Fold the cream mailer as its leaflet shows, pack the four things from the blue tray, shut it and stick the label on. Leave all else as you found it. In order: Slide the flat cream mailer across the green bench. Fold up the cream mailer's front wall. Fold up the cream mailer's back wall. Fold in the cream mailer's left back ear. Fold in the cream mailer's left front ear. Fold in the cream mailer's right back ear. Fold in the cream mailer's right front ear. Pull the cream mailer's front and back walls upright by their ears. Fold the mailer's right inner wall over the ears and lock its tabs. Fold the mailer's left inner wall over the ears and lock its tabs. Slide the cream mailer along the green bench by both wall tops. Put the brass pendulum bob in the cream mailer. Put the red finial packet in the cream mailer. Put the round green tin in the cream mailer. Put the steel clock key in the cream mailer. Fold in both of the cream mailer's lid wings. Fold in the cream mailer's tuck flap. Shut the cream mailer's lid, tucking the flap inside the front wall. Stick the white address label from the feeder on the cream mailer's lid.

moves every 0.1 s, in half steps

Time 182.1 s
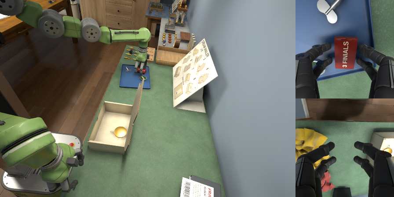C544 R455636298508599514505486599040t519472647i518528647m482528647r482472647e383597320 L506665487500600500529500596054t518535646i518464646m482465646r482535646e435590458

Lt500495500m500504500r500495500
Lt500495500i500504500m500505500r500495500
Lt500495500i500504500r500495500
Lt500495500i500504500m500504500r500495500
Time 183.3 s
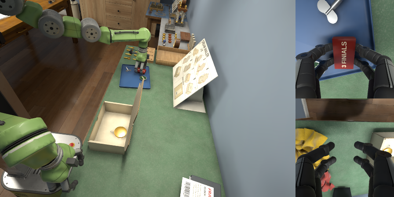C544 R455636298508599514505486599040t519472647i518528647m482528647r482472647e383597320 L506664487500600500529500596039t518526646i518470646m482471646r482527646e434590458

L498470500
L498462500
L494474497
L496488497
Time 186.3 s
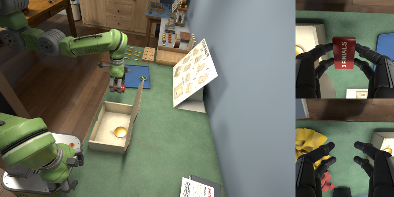C544 R455636298508599514505486599040t519472647i518528647m482528647r482472647e383596320 L476640405501600501510499600039t518526646i518470646m482471646r482527646e402594422

L476506380e505498458
L483508382498498502500e514494456
L490518389e518498454
L493532399
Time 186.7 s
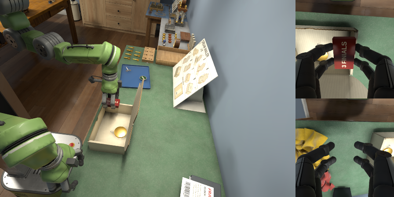C544 R455636298508599514505486599040t519472647i518528647m482528647r482472647e383597320 L472642380500600501508499600039t518526646i518470646m482471646r482527646e403594412

L495554434
L497572471
L497574493
L498564502
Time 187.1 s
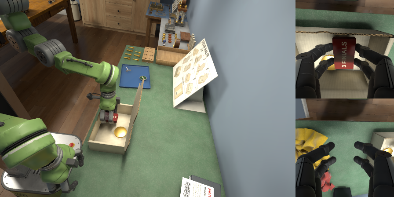C544 R455636298508599514505486599040t519472647i518528647m482528647r482472647e383597320 L472656370500600501508499600039t518526646i518470646m482471646r482527646e405599408

L498550502
L500534502
L500516502
hold
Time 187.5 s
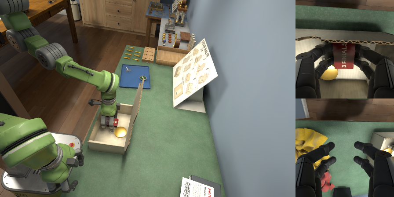C544 R455636298508599514505486599040t519472647i518528647m482528647r482472647e383597320 L472664370500600500508500600039t518526646i518470646m482471646r482527646e404603408

hold
hold
hold
L498500502
L499500504
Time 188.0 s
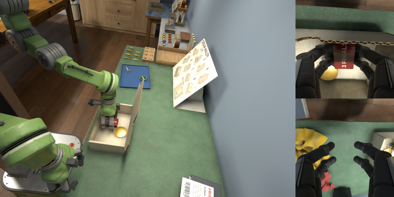C544 R455636298508599514505486599040t519472647i518528647m482528647r482472647e383597320 L472665370500600500508500600039t518526646i518470646m482471646r482527646e404603408

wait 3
Lt500494498i500508498m500509498r500492498
Lt500499500i500501500m500501500r500499500
Lt500501500i500499500m500499500r500501500
Lt500502500i500499500m500499500r500501500
Lt500502500i500498500m500498500r500502500
Lt500502500i500498500m500498500r500502500
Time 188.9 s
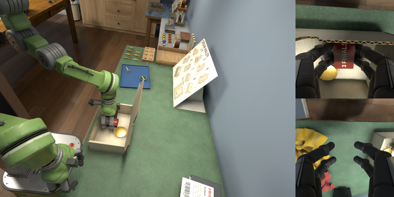C544 R455636298508599514505486599040t519472647i518528647m482528647r482472647e383597320 L472665371500600500508500600044t518529646i518468646m482469646r482529646e404603409

Lt500502500i500497500m500497500r500503500
Lt500504500i500499500m500499500r500503500
L498500502
hold
L498482502r500501500
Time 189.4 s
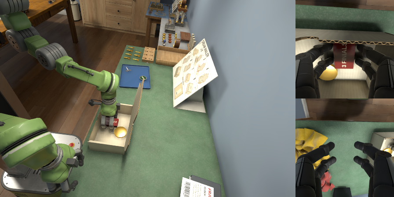C544 R455636298508599514505486599040t519472647i518528647m482528647r482472647e383597320 L472665371500600500508500600050t518533646i518466646m482467646r482532646e404603409

L498448502
L499416508
L497396518
L499406544t500502500i500499500m500498500r500502500
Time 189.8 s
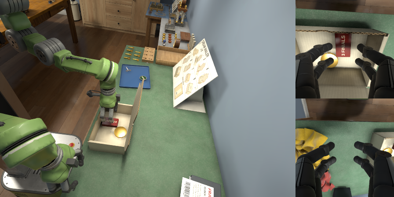C544 R455636298508599514505485599040t519472647i518528647m482528647r482472647e383597320 L472649372501600500508500600050t518533646i518466646m482467646r482533646e404596409

L502442585
L507472617t500502500i500498500r500502500
Re502498500 L513486626e496506546
L526492624502496500500e509506540
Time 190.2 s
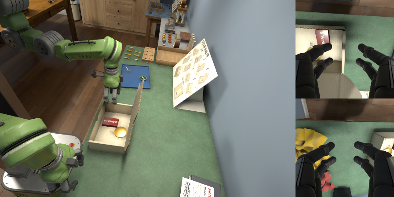C544 R455636298508599514505485599040t519472647i518528647m482528647r482472647e383597320 L474640393501600499508501600054t518535646i518465646m482465646r482535646e402594418

L539496618502494500500e526500537
Re502500500 L550496614502494500500e539498535
L556496613502492500500e549494535
Re502498500 L558498611502492500500e553494537
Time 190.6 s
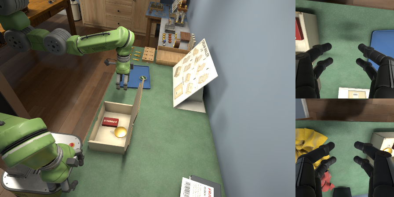C544 R455636298508599514505485599040t519472647i518528647m482528647r482472647e383596320 L484640418500600499503501600054t518535646i518465646m482465646r482535646e409594426

L558502611500492498500
L558504611500492498500
L556508611502492498500
L559510609503494496500
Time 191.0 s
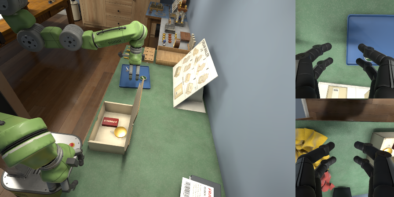C544 R455636298508599514505486599040t519472647i518528647m482528647r482472647e383596320 L497641442499600499497501600054t518535646i518465646m482465646r482535646e422591435

L559512607501494496500
L552522598500494498500
L543544582503494496500
L529546556
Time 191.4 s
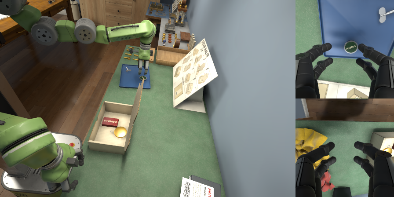C544 R455636298508599514505486599040t519472647i518528647m482528647r482472647e383596321 L509647462499600499493501600055t518535646i518464646m482465646r482535646e434586446

L512522524
L501502504
hold
hold
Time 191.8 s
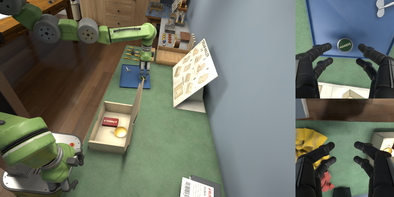C544 R455636298508599514505486599040t519472647i518528647m482528647r482472647e383596321 L511650466500600500492500600055t518535646i518464646m482465646r482535646e435587447

L498498500
hold
L498500498
hold
